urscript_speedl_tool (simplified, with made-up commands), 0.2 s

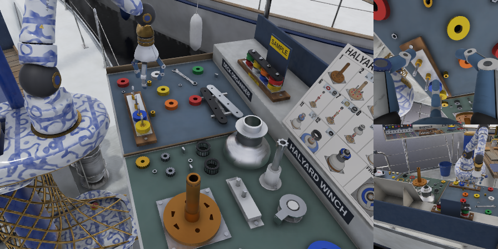R -149 619 977, -4 100 -3, 82 2 -58, 82, tips 0 -49 147, 42 24 147, -43 25 146. Base. Camera 1577, 1 66 75, 100 -1 0

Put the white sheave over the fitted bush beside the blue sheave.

speedl(in_tool([0.167, -0.079, 0.041, -0.01, 0.05, -1.04]), a=5)
rq_move(107)
set_thumb([0.000, 0.000, 0.000])
set_index([0.000, 0.000, 0.000])
set_middle([0.000, 0.000, 0.000])
set_base([0.000, 0.000, 0.00])
